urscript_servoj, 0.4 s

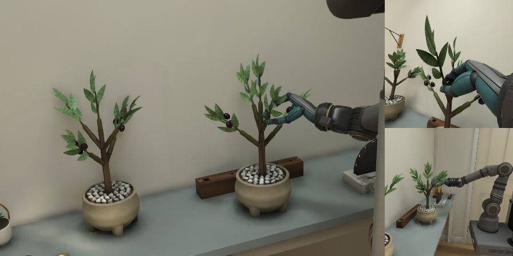R joints 3 -18 -18 136 109 56 -89, 452 40 262, 51 74 -44, 74 -11 66, 6, tips 13 29 105, 18 47 106, 4 48 106. Torso joints 383. Base. Camera -599 711 728, 85 -38 -36, -43 -90 -7
servoj([0.0465, -0.3218, -0.3161, 2.3659, 1.8958, 0.9724, -1.5572])
rq_move(236)
set_thumb([0.013, 0.029, 0.105])
set_index([0.018, 0.047, 0.106])
set_middle([0.004, 0.048, 0.106])
set_torso([0.383])
set_base([0.000, 0.000, 0.0000])

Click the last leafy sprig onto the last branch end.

servoj([0.0416, -0.2651, -0.3227, 2.3543, 1.9293, 0.9984, -1.5999])
rq_move(255)
set_thumb([0.015, 0.051, 0.096])
set_index([0.017, 0.032, 0.099])
set_middle([0.004, 0.041, 0.103])
